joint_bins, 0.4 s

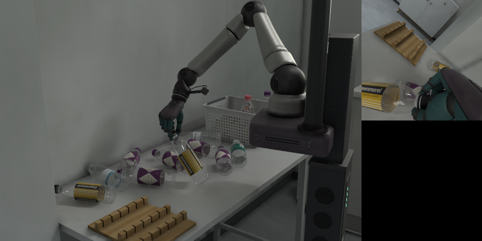R joints 45 52 52 109 -4 32 -86, 465 83 927, 0 0 -100, 13 99 0, 11, tips 15 28 125, 15 64 126, 6 44 70, -10 41 62, -21 40 57. Torso joints 736. Base. Camera -303 1418 1453, 46 -84 -29, -88 -48 -2

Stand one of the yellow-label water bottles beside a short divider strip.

160 88 166 142 149 153 135 0 128 128 128 128 129 128 128 128 129 128 128 129 128 128 129 128 128 128 128
